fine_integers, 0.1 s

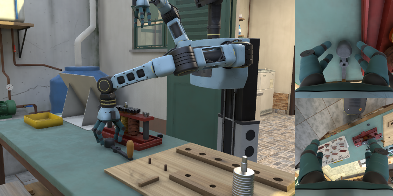R 350 -218 530, 0 0 -100, 0 100 0, 112, tips 19 -66 131, 19 66 131, -19 66 131, -19 -66 131. L 596 129 32, 0 0 -100, -97 -26 0, 59, tips 18 38 131, 19 -37 131, -19 -37 131, -19 37 131. Base. Camera 780 1183 363, -31 -94 -15, -95 31 0
34954,-21806,52968,3,-31394,-29,11170,1858,-6584,13116,1857,6568,13122,-1857,6568,13122,-1857,-6568,13122,59614,12857,3234,-24912,19133,23,5884,1842,3775,13096,1857,-3730,13098,-1857,-3736,13096,-1857,3745,13085,0,0,0

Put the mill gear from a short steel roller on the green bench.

34917,-21824,52976,6,-31406,-23,11170,1858,-6583,13116,1857,6567,13122,-1857,6567,13122,-1857,-6567,13123,59602,12860,6809,-26487,16857,-30,5687,1836,3686,13112,1857,-3668,13127,-1857,-3712,13110,-1857,3721,13091,-8,0,0
